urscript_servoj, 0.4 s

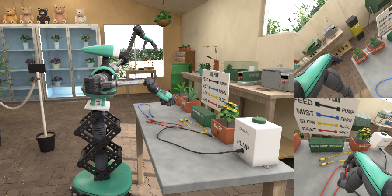R joints 90 105 -81 117 78 -47 56, 473 -443 990, 22 34 -91, 87 -50 3, 6, tips 18 31 105, 18 62 107, 6 43 73, -10 40 65, -21 39 59. L joints 134 41 -64 83 86 -115 41, 451 206 1361, 0 0 -100, -100 0 0, 96, tips 15 12 123, 21 -106 124, 4 -106 125, -13 -107 122, -28 -104 102. Torso joints 231. Base. Camera 152 -1716 1324, 14 97 -21, 99 -14 -2
servoj([1.5700, 1.8279, -1.4182, 2.0456, 1.3582, -0.8250, 0.9772]) # right
rq_move(238) # right
set_thumb([0.018, 0.031, 0.105]) # right
set_index([0.018, 0.062, 0.107]) # right
set_middle([0.006, 0.043, 0.073]) # right
set_ring([-0.010, 0.040, 0.065]) # right
set_little([-0.021, 0.039, 0.059]) # right
servoj([2.3430, 0.7182, -1.1157, 1.4483, 1.5011, -2.0090, 0.7141]) # left
rq_move(0) # left
set_thumb([0.015, 0.012, 0.123]) # left
set_index([0.021, -0.106, 0.124]) # left
set_middle([0.004, -0.106, 0.125]) # left
set_ring([-0.013, -0.107, 0.122]) # left
set_little([-0.028, -0.104, 0.102]) # left
set_torso([0.231])
set_base([0.000, 0.000, 0.0000])

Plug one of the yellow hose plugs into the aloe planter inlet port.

servoj([1.5336, 1.6774, -1.4943, 1.8175, 1.7044, -0.6705, 0.4558]) # right
rq_move(230) # right
set_thumb([0.018, 0.029, 0.106]) # right
set_index([0.018, 0.064, 0.108]) # right
set_middle([0.006, 0.043, 0.074]) # right
set_ring([-0.010, 0.040, 0.066]) # right
set_little([-0.021, 0.039, 0.060]) # right
set_base([0.000, 0.000, -0.0001])
